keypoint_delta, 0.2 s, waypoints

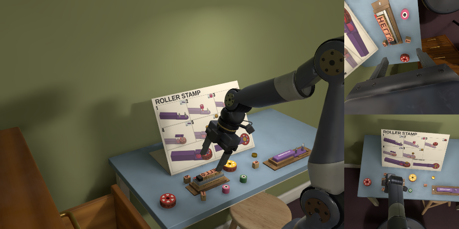R 128 597 930, -33 94 1, 50 18 -84, 77. Base. Camera 743, 0 42 91, 100 0 0

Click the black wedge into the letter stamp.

done
